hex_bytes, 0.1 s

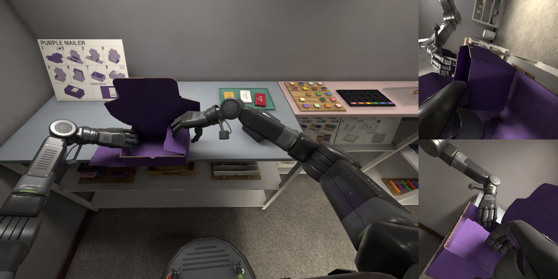R -93 467 391, -37 93 2, -93 -37 5, 55, tips 15 12 124, 21 84 126, 4 81 125, -13 82 122, -27 84 109. L -326 538 415, 27 80 54, -96 17 23, 0, tips 18 -43 123, 24 -55 126, 4 -54 125, -12 -53 121, -29 -53 110. Base. Head -5 47. Camera 1339, 0 77 63, 100 0 0

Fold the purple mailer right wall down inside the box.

8027E184D8008008006EC800800800800800800800800800800800800800800800800800800800800800FFF800800800800800800800800800800800800800800800800800800800800
